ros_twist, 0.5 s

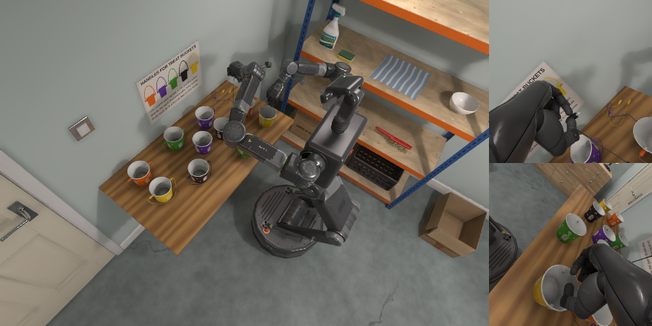R 388 -217 972, 3 -1 -100, 6 100 -1, 7, tips 17 31 106, 18 62 107, 6 43 74, -10 40 66, -22 39 59. L 576 -82 1161, 29 -10 -95, -90 32 -31, 1, tips 17 -34 107, 19 -55 108, 7 -45 63, -10 -43 56, -22 -42 51. Base. Camera -29 845 2143, 24 -46 -85, -83 -56 7

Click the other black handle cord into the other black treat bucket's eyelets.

right_twist: {linear: {x: 0.029, y: 0.011, z: 0.046}, angular: {x: -0.10, y: -0.40, z: -0.09}}
right_gripper: {position: 0.004}
right_thumb: {thumb_x: 0.000, thumb_y: -0.001, thumb_z: 0.002}
right_index: {index_x: 0.000, index_y: 0.005, index_z: 0.003}
right_middle: {middle_x: 0.000, middle_y: 0.000, middle_z: 0.000}
right_ring: {ring_x: 0.000, ring_y: 0.000, ring_z: 0.002}
right_little: {little_x: 0.000, little_y: 0.000, little_z: 0.000}
left_twist: {linear: {x: 0.000, y: -0.001, z: 0.104}, angular: {x: -0.01, y: 0.00, z: 0.06}}
left_gripper: {position: 0.000}
left_thumb: {thumb_x: 0.000, thumb_y: 0.000, thumb_z: 0.000}
left_index: {index_x: 0.000, index_y: 0.000, index_z: 0.000}
left_middle: {middle_x: 0.000, middle_y: 0.000, middle_z: 0.000}
left_ring: {ring_x: 0.000, ring_y: 0.000, ring_z: 0.000}
left_little: {little_x: 0.000, little_y: 0.000, little_z: 0.000}
cmd_vel: {linear: {x: 0.000, y: 0.000}, angular: {z: 0.000}}
